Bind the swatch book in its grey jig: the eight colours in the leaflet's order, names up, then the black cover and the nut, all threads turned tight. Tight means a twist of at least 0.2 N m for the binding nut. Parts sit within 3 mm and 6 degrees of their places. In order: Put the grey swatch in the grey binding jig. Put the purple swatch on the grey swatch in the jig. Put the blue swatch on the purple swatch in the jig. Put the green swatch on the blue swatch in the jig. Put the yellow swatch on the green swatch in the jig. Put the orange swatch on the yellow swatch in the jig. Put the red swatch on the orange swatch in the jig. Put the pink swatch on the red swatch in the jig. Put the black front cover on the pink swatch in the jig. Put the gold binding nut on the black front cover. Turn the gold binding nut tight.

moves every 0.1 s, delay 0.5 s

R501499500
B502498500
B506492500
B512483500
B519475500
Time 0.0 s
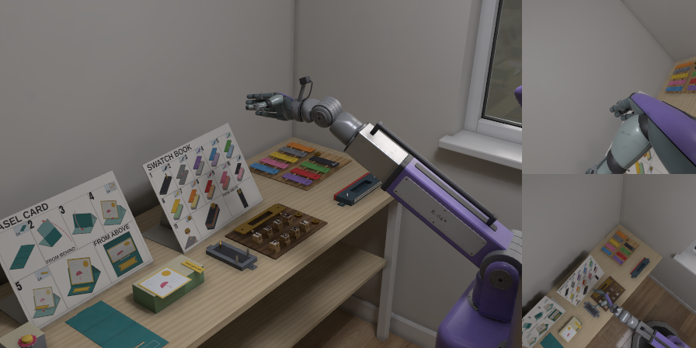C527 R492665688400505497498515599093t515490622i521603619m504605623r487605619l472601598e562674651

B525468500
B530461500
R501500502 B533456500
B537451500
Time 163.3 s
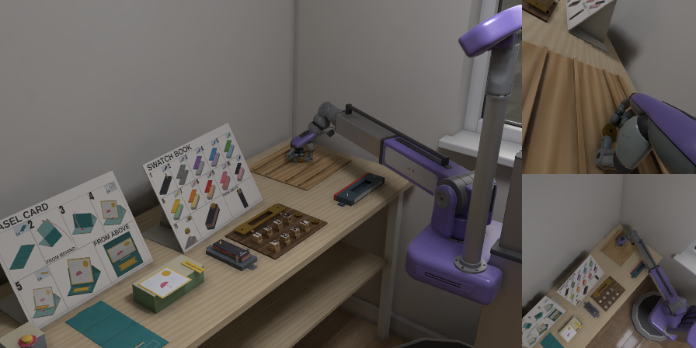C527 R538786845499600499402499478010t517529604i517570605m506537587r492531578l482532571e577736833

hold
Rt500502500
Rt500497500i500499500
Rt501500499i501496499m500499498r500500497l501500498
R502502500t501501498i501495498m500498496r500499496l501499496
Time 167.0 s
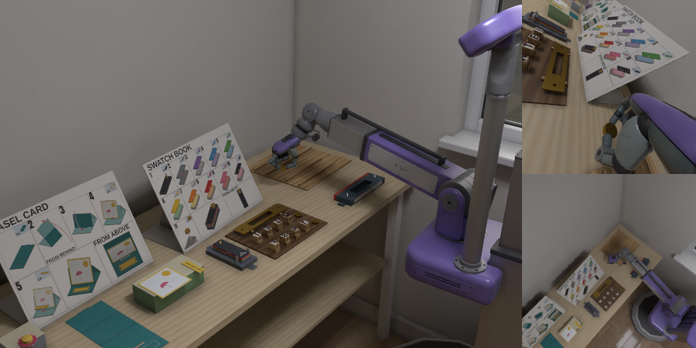C527 R518766785500600500402500478003t518531603i518566605m507532573r492529566l483531559e563719780

R476501446499490501500
R475501446499486500500
R475501447499482500500
R474502447499478500500
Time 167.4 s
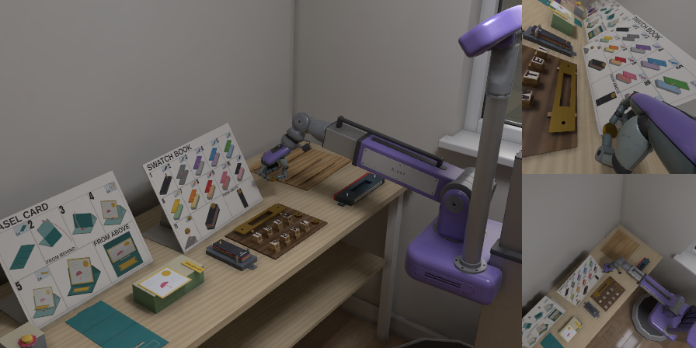C527 R508765762500600500402500478003t518531603i518566605m507532573r492529566l483531559e556719760

R474503447499476501500
R473503447499475501500
R473503448499475501500
R473504449499475500500
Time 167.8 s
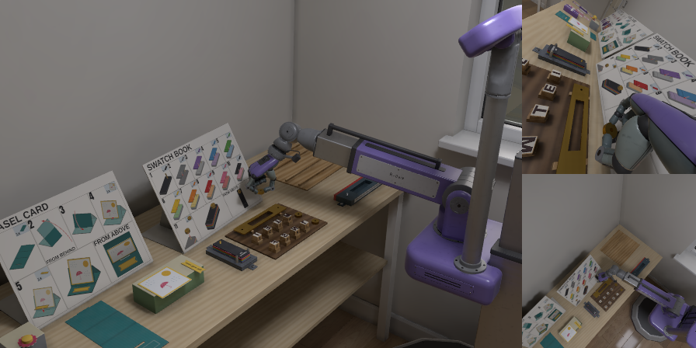C527 R498766740500600500407500463003t518531603i518566605m507532573r492529566l483531559e546719744

R473505449499477500500
R472505449499479500500
R472505451499483501500
R476509458499487501500
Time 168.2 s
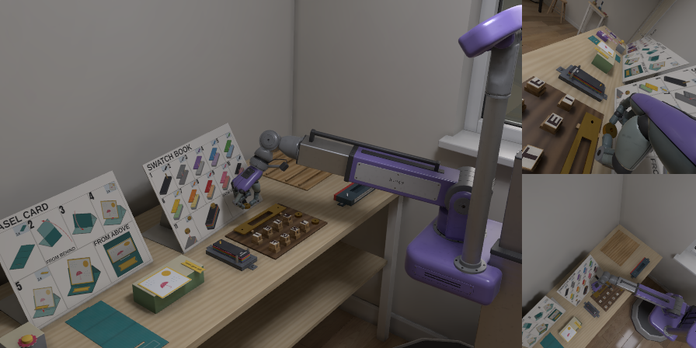C527 R486767718500600500424500435003t518531603i518566605m507532573r492529566l483531559e531720733

R482513467499492501500
R490512482500496500500
R497507494
hold
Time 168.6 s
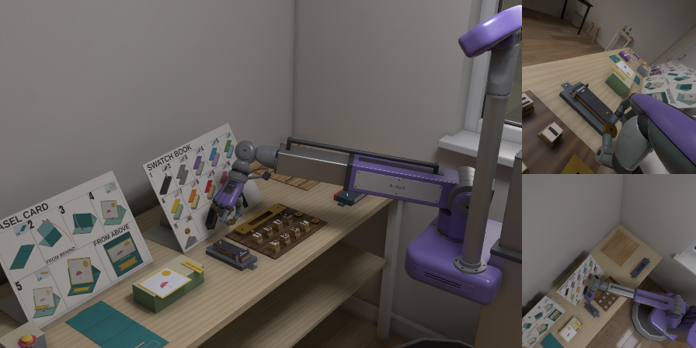C527 R476770699500600500445500416003t518531603i518566605m507532573r492529566l483531559e513722720

R502500501499500501500
hold
hold
hold
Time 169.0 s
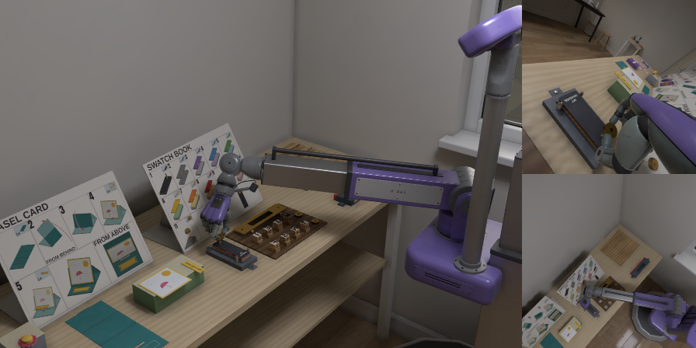C527 R467775685500600500457500410003t518531603i518566605m507532573r492529566l483531559e501726709

hold
hold
R501498501
hold
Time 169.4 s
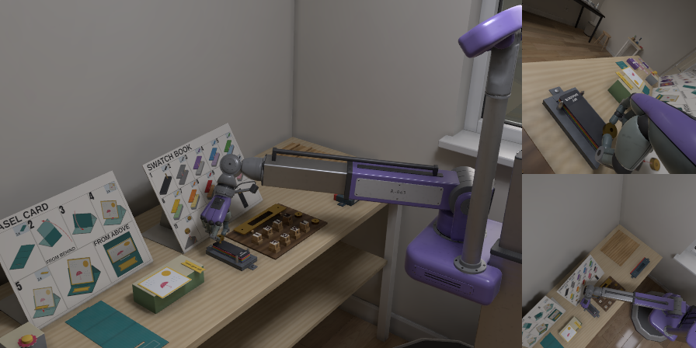C527 R468775686500600499457499410003t518531603i518566605m507532573r492529566l483531559e501727710

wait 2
R501500501
R501502501
R501503501
R501503500
R501503500
R501504500
hold
R501501501
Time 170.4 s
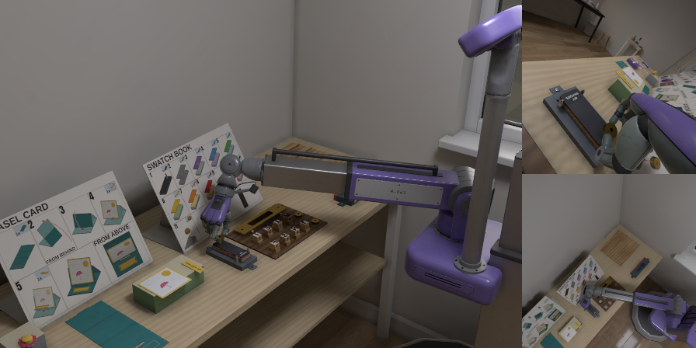C527 R468776686500600499457499410003t518531603i518566605m507532573r492529566l483531559e501727710

hold
hold
R501499500500511500500
R501499500500524500500
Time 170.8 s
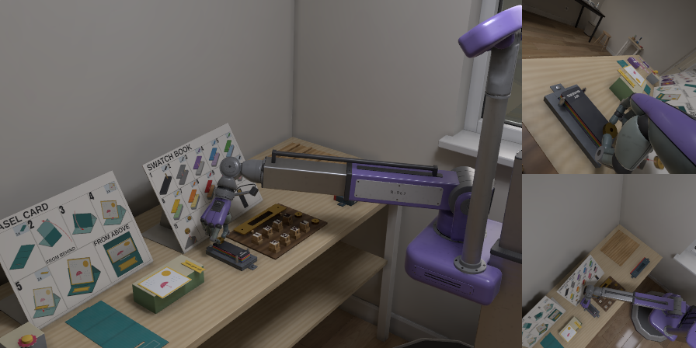C527 R468778686500600499457499410003t518531603i518566605m507532573r492529566l483531559e501729710

R502499500500539500500
R502499500500550500500
R503499500501556501500
R503499500501556501500
R502499499501557501500
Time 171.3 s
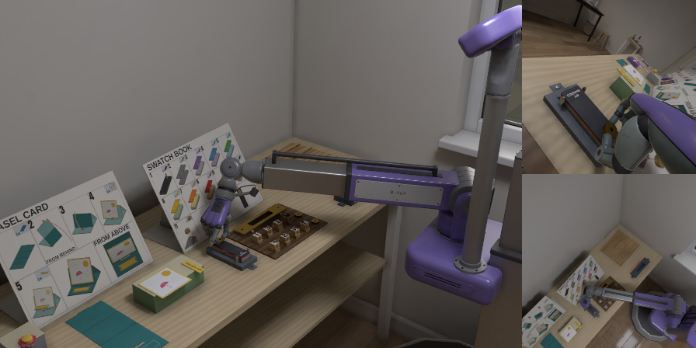C527 R467778686500600499453499412003t518532603i518566605m507532573r492529566l483531559e503729710

R502499499501556501500
R501499499501556501500
R501499499501557500500
R501499499501557500500
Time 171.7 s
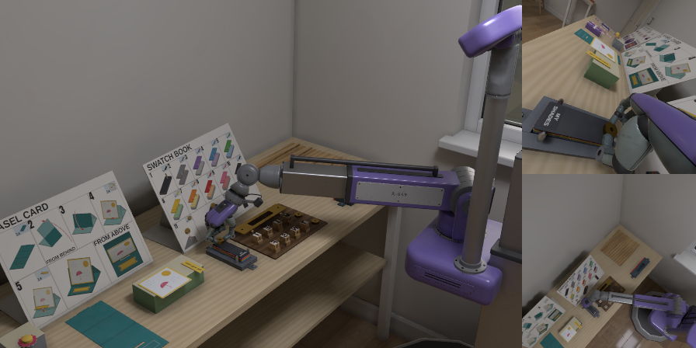C527 R468779686501600499409500458003t518532603i518566605m507532573r492529566l483531559e517730700

R501499499502558500500
R500499499502558500500
R500499499501557499500
R500499500501558499500
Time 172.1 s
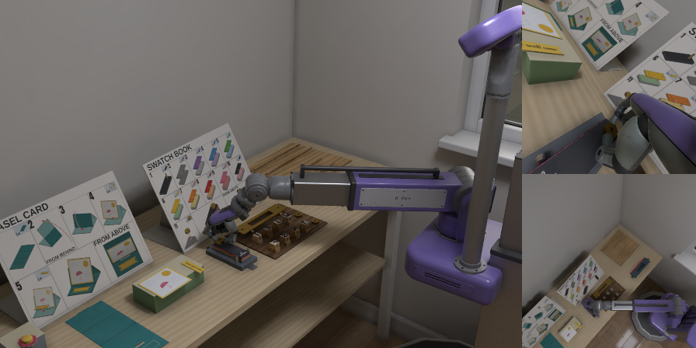C527 R468779686500600499406500535003t518532603i518566605m507532573r492529566l483531559e521730682

R500499500501555498500
R500499500501546498500
R500499500500534499500t501503499i500498499
R500499500500519499500t500501500i500499500r500500499l501500500
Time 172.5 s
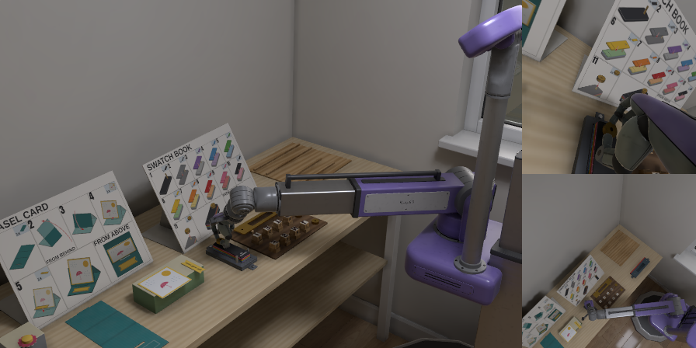C527 R468779685499600500459500591003t518532603i518566605m507532573r492529566l483531559e509730666

Rt500499500i500501500r500500501l499500500
R501499500500502499500r499500500l500500501
Rt500499500i500501500r500500499l500500501
Rt500498500i500501500r500500499l501500500
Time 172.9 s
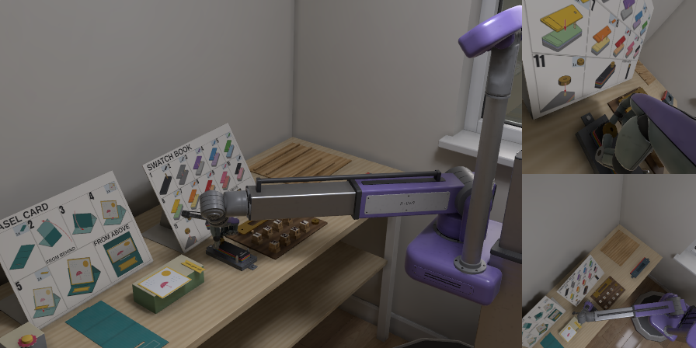C527 R468779685499600501532499595003t518531603i518566605m507532573r492529566l483531559e488729662

Rt500496500i500503500
Rt500496500i500504500
Rt500496500m500501504r500500503l500500502
Ri499501500m500502508r499501507l499501505
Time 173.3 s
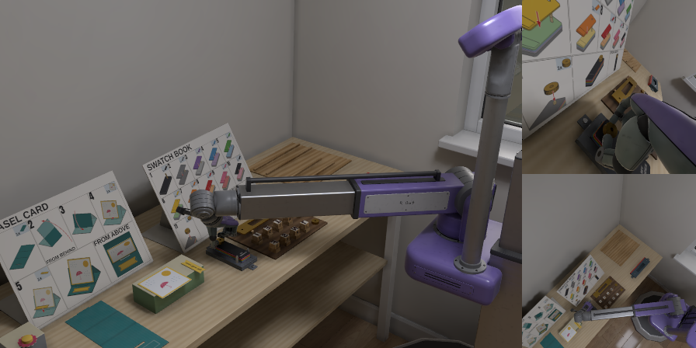C527 R468779685500600501548499588004t517531603i518567605m507532573r492529566l482531558e483730662

Rt499498501m500503509l500501506
Rm500502508r499502507l500501507
Rr500502505l500501506
Rm500501503r500501503l500500503
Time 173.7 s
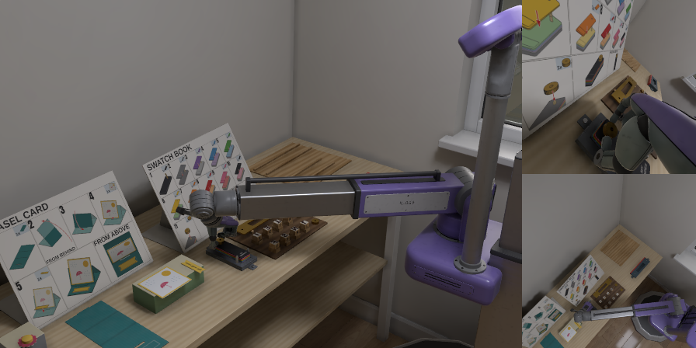C527 R468779685500600501548499588009t517527603i518570605m507532573r492529566l483531558e483730662

Rm500501503r500500502l500501502
Rr500500501l500500502
R502498501500494500500l500500503
R503497501500484500500
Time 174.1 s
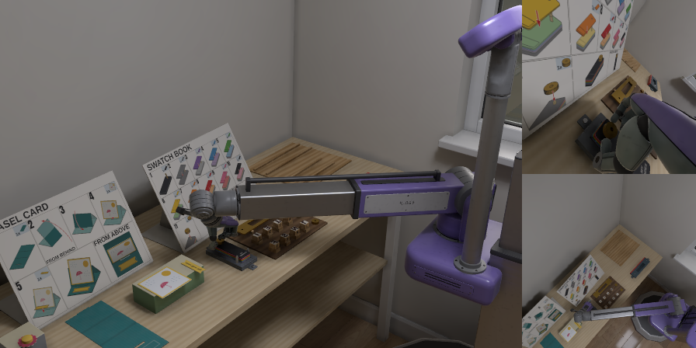C527 R468779685500600501548499588014t517524604i517572605m507535582r491530574l482532565e483730662

R503497501499471500500
R502497501499458500500
R502498501500450501500
R502498501500447501500
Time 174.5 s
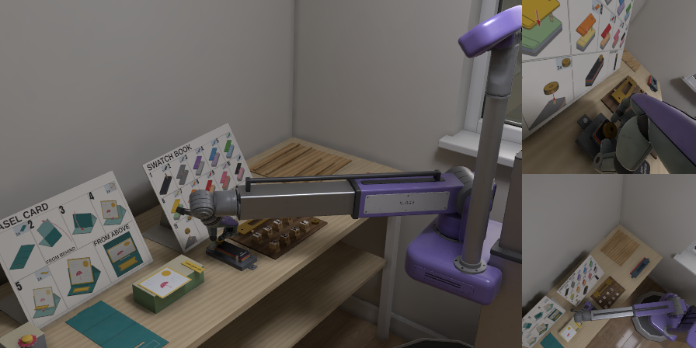C527 R468779685500600501547499588015t517524604i517572605m507536586r491531578l482532569e483730662

R502498501500446501500
R501499502500446501500
R501499502500446501500
R501499501499446501500
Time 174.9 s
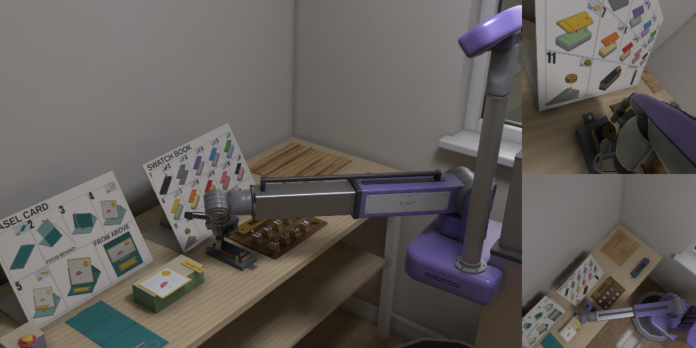C527 R468778685501600500504500600015t517524604i517572605m507536587r492531578l482532570e493729662

R500499501499447501500
R500499501499447502500
R500499502499447501500
R500498502498446501500
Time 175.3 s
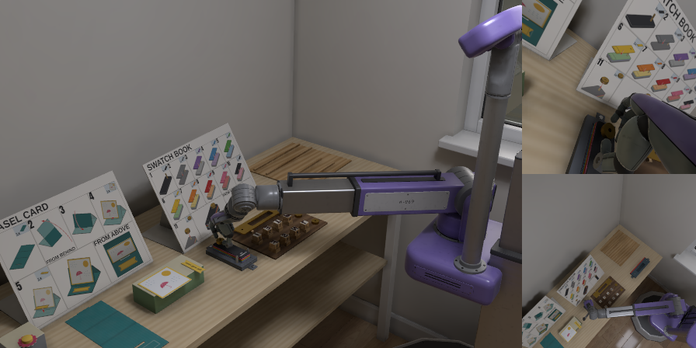C527 R468778686501600501434500575015t517524604i517572605m507536587r492531578l482532570e512729669

R499498501498446501500
R499499500498446501500
R499500500499446500500
R499500500499447499500
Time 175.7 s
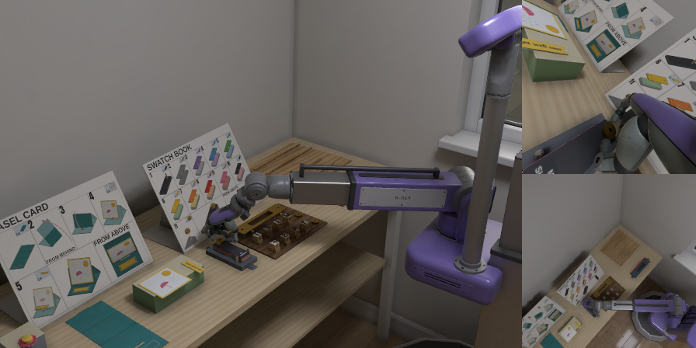C527 R468778686500600501401500511015t517524604i517572605m507536587r492531578l482532570e521729685

R500500500498452499500
R500500500498461499500
R500500500498475499500
R500499500499488499500
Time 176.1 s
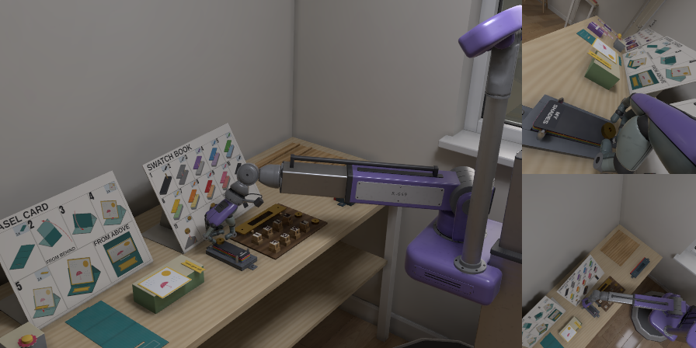C527 R468778686499600501420500440015t517524604i517572605m507536587r492531578l482532570e515729702

hold
hold
hold
Rt501503500i500497500
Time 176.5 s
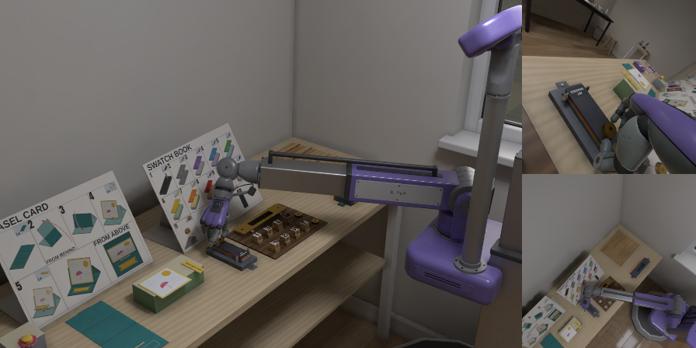C527 R467779686499600500469500405015t517524604i517572605m507536587r492531578l482532570e499729710

Rt501505500i501496500
Ri501496500
Ri500496500
Rt500502500i500496500
Rt500502500i500495500
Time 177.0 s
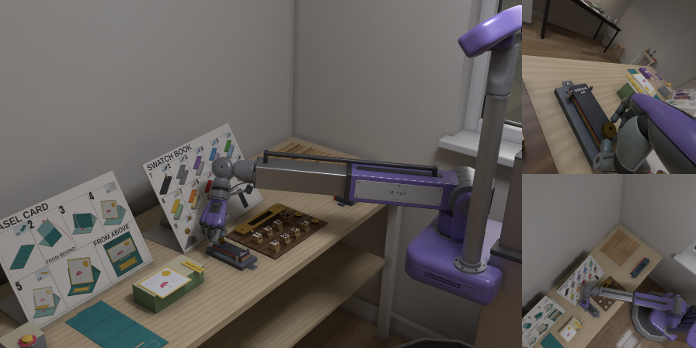C527 R467779686500600499475499403015t517524604i517572605m507536587r492531578l482532570e495730711

Rt500502500i500501500
Rt500500499i500498499m500500499r500500499l501500500
Rt500502498i501495497m500499496r500499496l501500497
Rm500498496l502499496
R502499500500506501500t500503499i501495498m500498496r500499496l502499496
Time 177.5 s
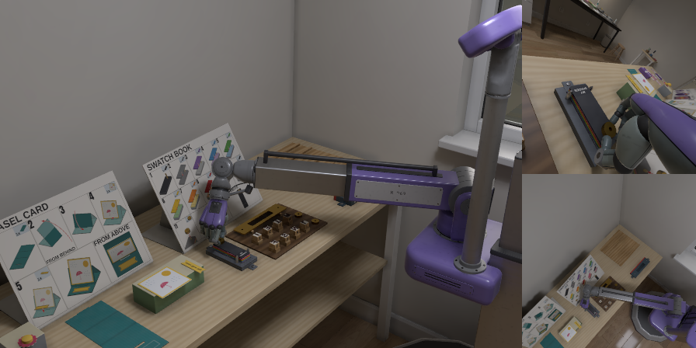C527 R467779686500600499475499403006t517529604i518565605m507536587r492531578l482532570e495730711

R502498501500516501500m500498496r500499496l501499496
R502498501500529500500m500498496r500499496l501499496
R502499501500542500500t501503499m500499496r500499496l501500497
R502499501500550500500m500499496r500499496l501500497
R503499501500553501500m500499496r500499496
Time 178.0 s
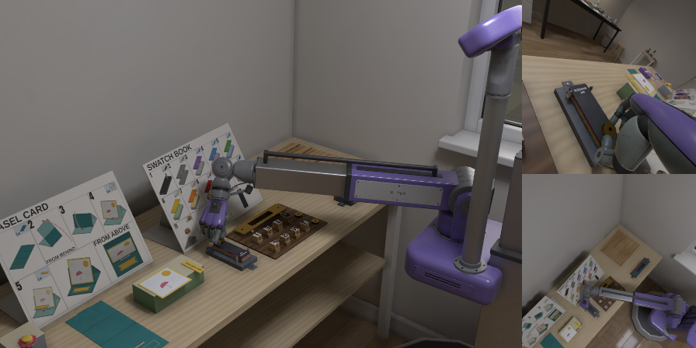C527 R467779686500600499474499403005t518530603i518565605m507535583r492530575l483531567e495730711

R503499500501554501500
R503499500501554501500m500500497r500500497l500501499
R502499499501554501500
R502499499501553501500
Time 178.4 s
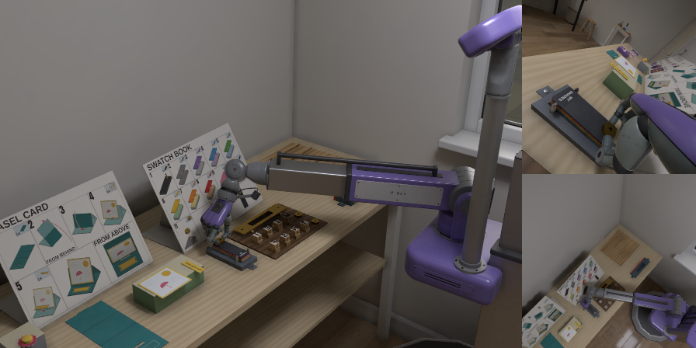C527 R467779686501600500442500419004t517530604i518565605m507533579r492529571l483530563e505730708

R502498499501554501500m500501499r500500497
R502498499501554501500
R501499499501554501500
R501499499502554500500
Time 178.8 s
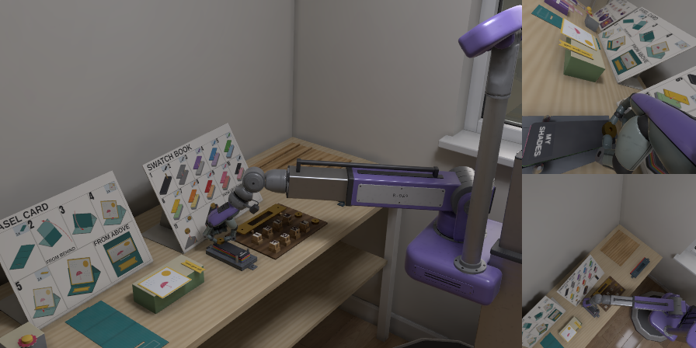C527 R468779686501600499401501489003t517530604i518565605m507532574r492529568l483531559e519730695

R501499499502554500500
R501499499501554500500
R501499499501554499500
R500499499501554499500
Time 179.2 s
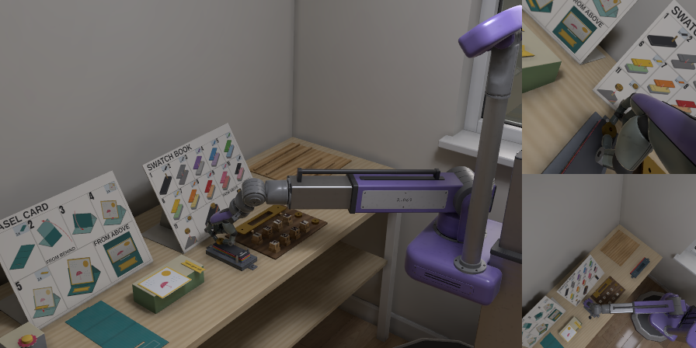C527 R468779686500600499420500560003t517530604i518565605m507533573r492529566l483531559e519730678

R500498499501549499500
R500498499500538499500
R500498500500525499500t500501499i500498499r500500499
R501499500500512499500t500500499i500501500r500500501l499500500
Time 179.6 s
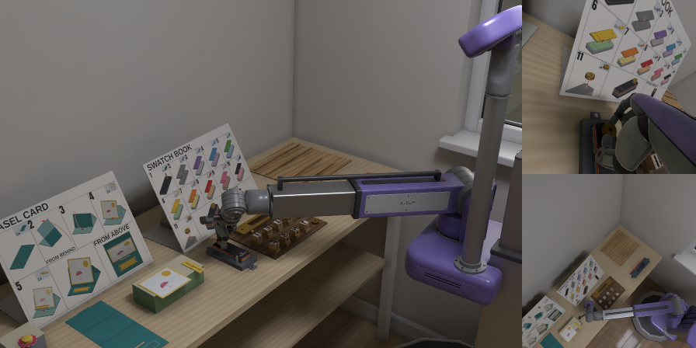C527 R468779685499600500482500598003t517530604i518565605m507533573r492529566l483531559e505730664

Rt500499500r499500500l500500499
Rr500500499l501500500
Rt500498500i500501500r500500499l501500500
Rt500498500
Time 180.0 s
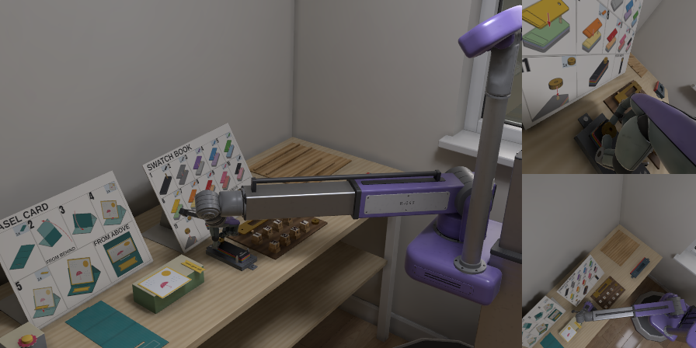C527 R468779685499600501542500591003t517530604i518565605m507533573r492529566l483531559e487730662

Rt500495500i499505500m500500501r500500501l500500501
Rm500501507r500501506l499501504
Rm500502510r499501506l500500508
Rm499502510r499502508l500501507
Rm499502507r499502506l500501506
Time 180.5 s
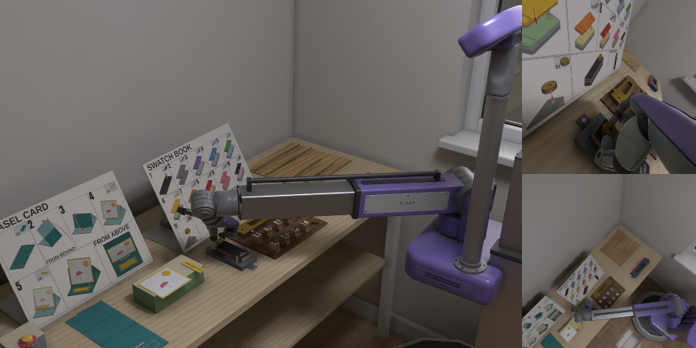C527 R468779685500600501548499588006t517529604i518567605m507533573r492529566l483531558e483730663

Rm500501503r500501503l500501502
Rm500501502r500500502l500501502
Rr500500501l500500502
Rl500500503
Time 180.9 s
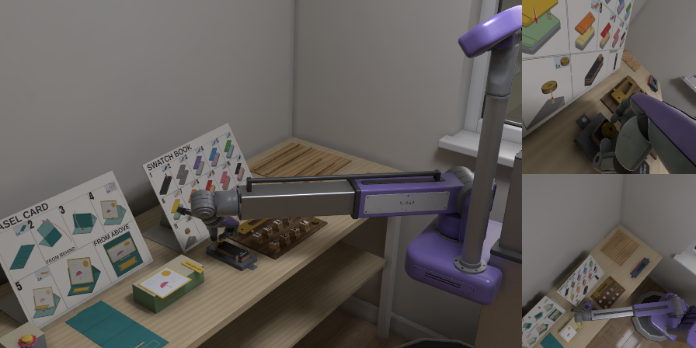C527 R468779685500600501547499588014t517524604i517571605m507534581r492530572l482531564e483730663

R501498501500499500500l500500501
R501498501500490500500l500500501
R501497501500478500500l500500501
R501497501500464500500
R501497501500453500500
R502498501500448501500
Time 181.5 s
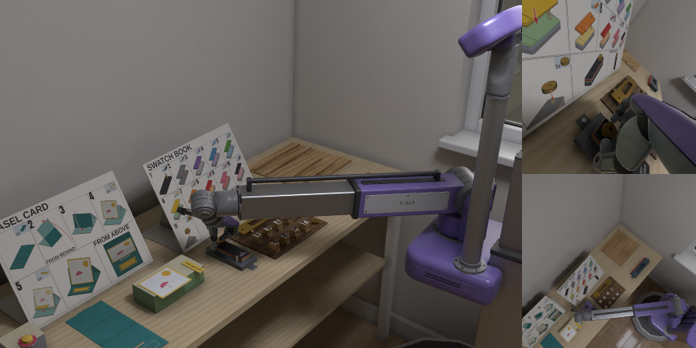C527 R468779685500600501547499588015t517524604i517572605m506536586r491531578l482532569e483730663

R502498501500447501500
R501498501500446501500
R501499501500446501500
R501499502499447501500
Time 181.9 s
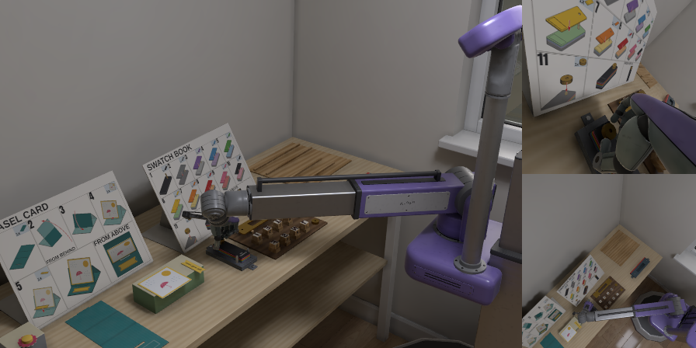C527 R468778685501600501513499599015t517524604i517572605m506536586r491531578l482532570e491729662

R501499501499446501500
R500498501499446501500
R500499502499446501500
R500499502498447501500
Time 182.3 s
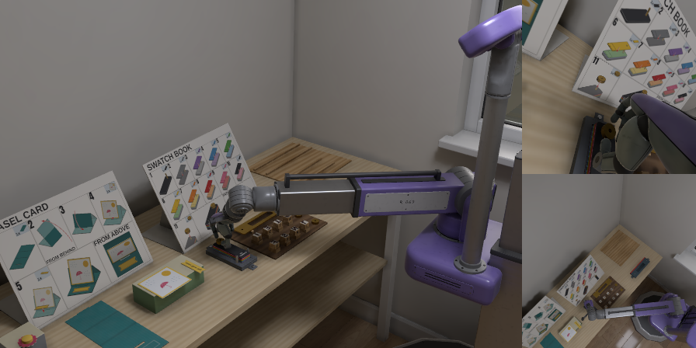C527 R468778686501600501442500581015t517524604i517572605m506536586r491531578l482532570e510729667

R500499502498446501500
R499498501498447501500
R499498500498447501500
R499499500499446500500
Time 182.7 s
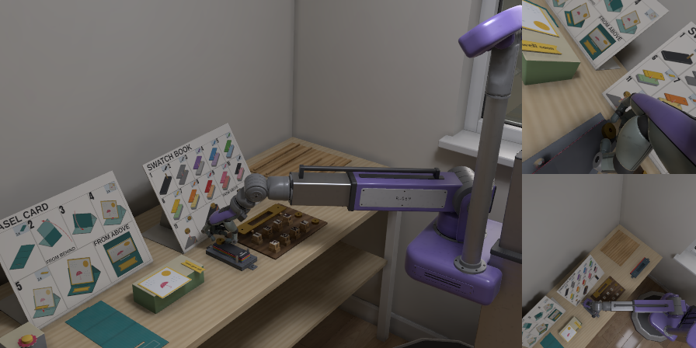C527 R468778686501600501402501519015t517524604i517572605m506536586r491531578l482532570e521729683

R500500500499448500500
R500501500498456499500
R500500500498467499500
R500499500499482499500
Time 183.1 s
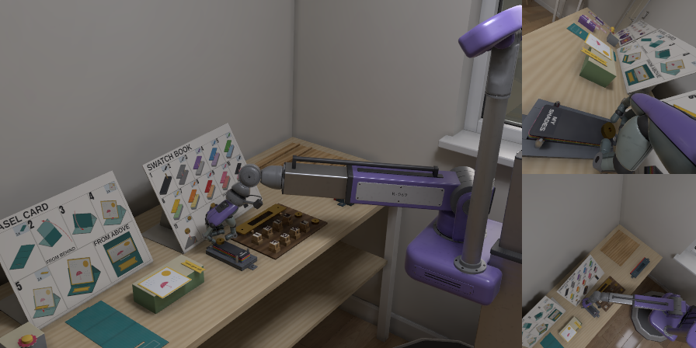C527 R468778686500600501410500456015t517524604i517572605m506536586r491531578l482532570e516729700

R501499500
hold
hold
hold
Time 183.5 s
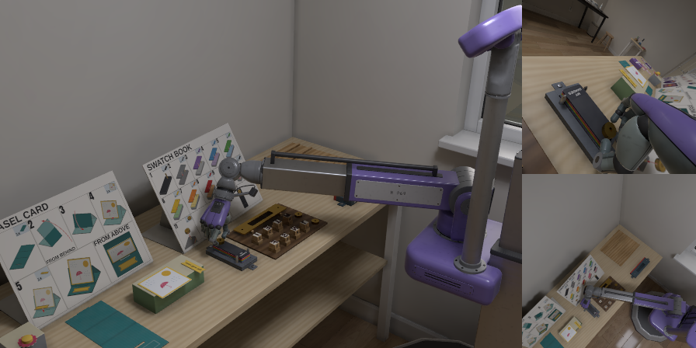C527 R467779686499600500465500406015t517524604i517572605m506536586r491531578l482532570e501729710

Rt500504500i500497500
Rt500505500i500495500
hold
Ri500495500
Rt500502500i501495499
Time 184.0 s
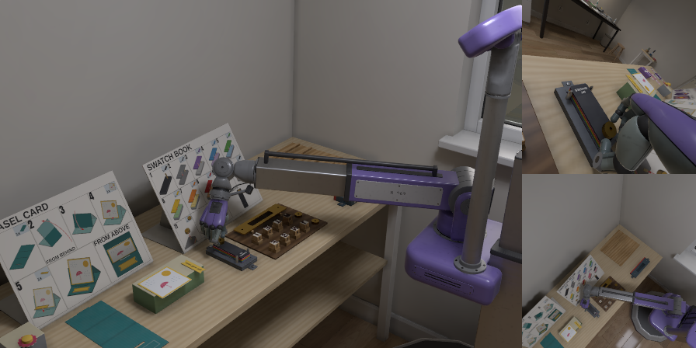C527 R467779686500600499475499403015t517524604i517572605m506536586r491531578l482532570e496730711

Ri500500499
Rt500498499i500499499
Rt500501498i500496498m500500498r500500497l501500499
Rt500502499i501494498m500498496r500499496l501499496
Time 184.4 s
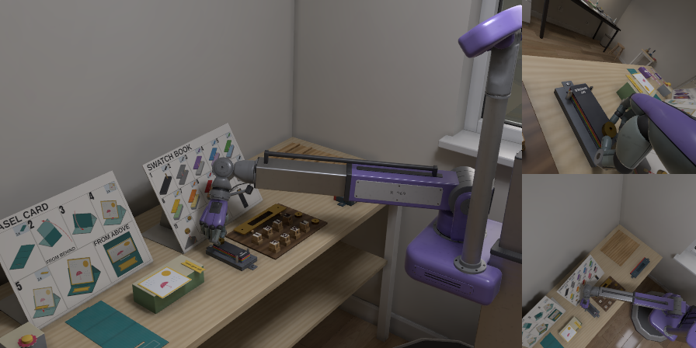C527 R467779686500600499474499403007t517529604i518567605m506536586r491531578l482532570e496730711

Rm500498496r500499496l502499496
R501498501500505500500t501503499m500498496r500499496l502499496
R501499501500515500500m500498496r500499496l501500496
R502499501500529500500t500503499m500499496r500499496l501499496
R502499501500542501500i501495498m500499496r500499496l501500497
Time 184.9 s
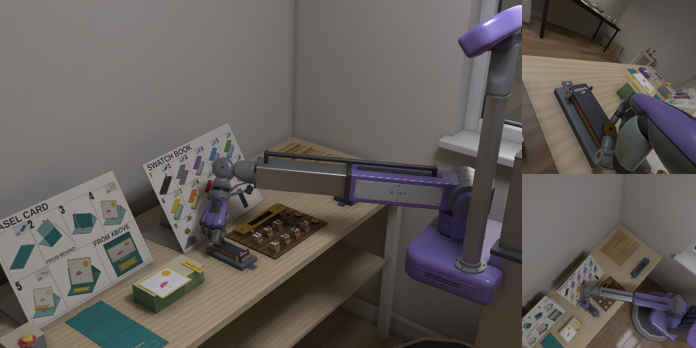C527 R467779686500600499474499403007t517529603i518565605m506536585r491531577l482532569e496730711

R503499501500550501500m500499496r500499496l501500497
R503499500500553501500
R502499500501554501500m500500497r500500496l500500499
R502498500501554501500
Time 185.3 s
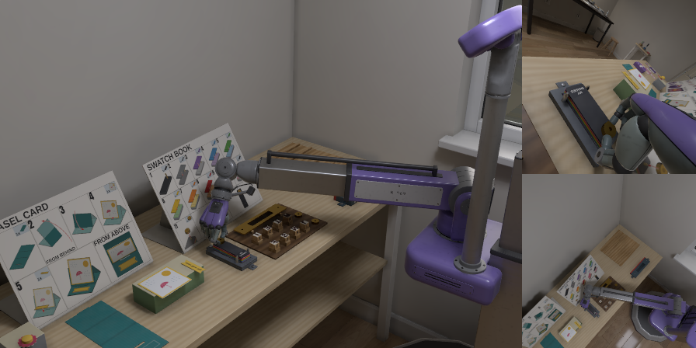C527 R467779686501600499461500408004t518530603i518565605m506533580r492530572l483531563e498730711

R502498500501554501500
R502499499501554501500
R502499499501554501500m500500499r500500497
R502499499501553501500
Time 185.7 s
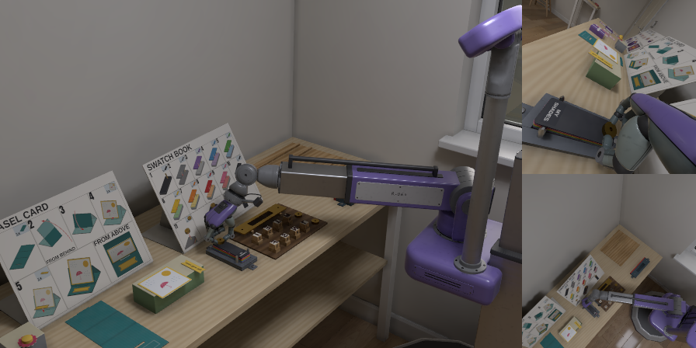C527 R468779686501600499411500454003t517530604i518565605m506532575r492529569l484531559e514730703

R501498499501554501500
R501499499501554500500
R501499499501554500500
R501499499501554499500
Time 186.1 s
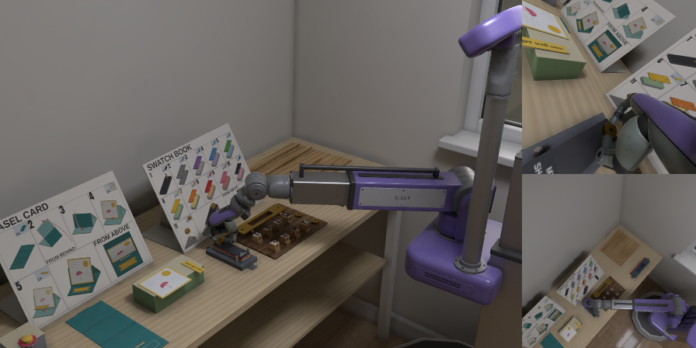C527 R468779686500600499404501527003t517530604i518565605m506532574r492529567l483531559e521730686

R501498499501555499500
R500498499501555499500
R500499499501548499500
R500499500501538499500
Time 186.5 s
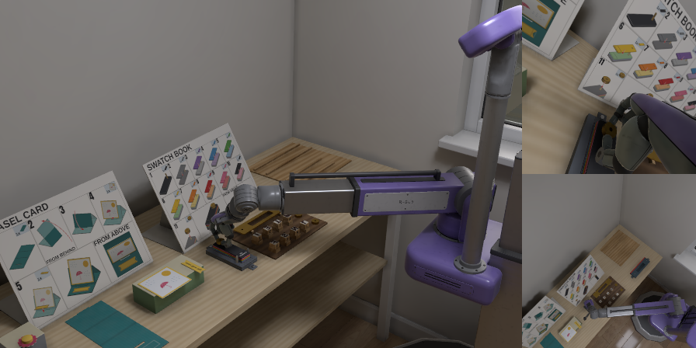C527 R468779686499600499447500585003t517530604i518565605m506532573r492529566l483531559e513730670

R501498500500525499500t501501499i500498499r500500499
R501498500500512499500t500500501i500499500r500500501l499500500
Rt500499500i500501500r499500500l499500500
Rr500500499l501500500
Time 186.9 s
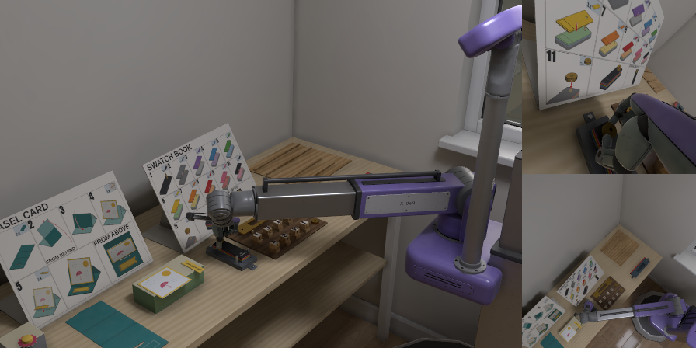C527 R468779685499600500520500598003t517530604i518565605m506532573r492529566l483531559e495730662

Rt500498500i500501500r500500499l501500500
Rt500498500i500501500
Rt500495500i500505500m500500501r500500501l500500501
Ri499505500m500501507r500500503l500500502
